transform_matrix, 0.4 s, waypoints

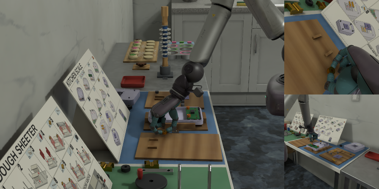R 473 307 13, 0 0 -100, 77 64 0, 5, tips 18 32 106, 18 60 108, 7 44 67, -10 40 59, -21 40 54. Base. Camera 60 1636 641, 33 -89 -33, -94 -34 -2
matrix: -0.637 0.771 0.004 0.473 0.771 0.637 0.000 0.307 -0.003 0.003 -1.000 0.013; gripper: 0.005; thumb: 0.018 0.032 0.106; index: 0.018 0.060 0.108; middle: 0.007 0.044 0.067; ring: -0.010 0.040 0.059; little: -0.021 0.040 0.054
base: 0.000 0.000 0.000

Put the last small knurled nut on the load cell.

matrix: -0.602 0.798 0.015 0.492 0.799 0.602 0.004 0.255 -0.006 0.015 -1.000 0.056; gripper: 0.000; thumb: 0.017 0.034 0.105; index: 0.019 0.055 0.106; middle: 0.007 0.044 0.065; ring: -0.010 0.042 0.058; little: -0.021 0.040 0.053
